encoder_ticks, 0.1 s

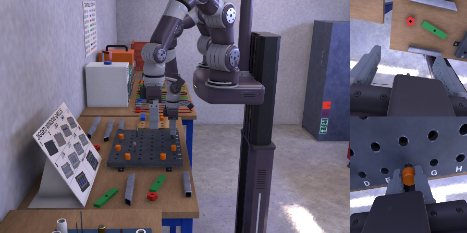R joints -22 20 80 89 -1 -10 23, 239 -115 72, 0 0 -100, 0 -100 0, 23. L joints 43 11 35 97 0 36 -43, 322 434 301, 0 0 -100, 0 -100 0, 94. Torso joints 879. Base. Camera 310 1671 692, -4 -96 -29, -100 4 2
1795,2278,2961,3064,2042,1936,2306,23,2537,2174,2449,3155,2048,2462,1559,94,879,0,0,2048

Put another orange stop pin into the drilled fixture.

1792,2293,2964,3050,2044,1932,2306,0,2537,2175,2449,3155,2048,2462,1558,94,879,0,0,2048
